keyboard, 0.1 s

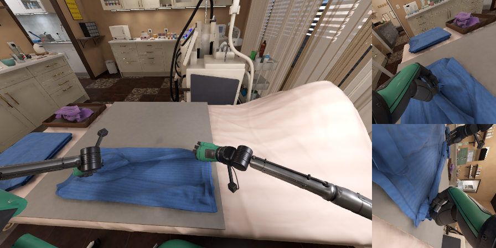R 68 499 357, 1 74 67, -100 -4 7, 3, tips 16 42 121, 21 60 124, 4 60 124, -13 58 122, -28 59 109. L -408 493 302, -3 94 34, 100 5 -6, 1, tips 16 -41 122, 21 -57 125, 4 -57 124, -13 -53 122, -28 -55 109. Base. Head 15 35. Camera 1325, -2 65 76, 100 3 0

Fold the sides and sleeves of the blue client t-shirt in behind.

R> f1 x3 L> x1
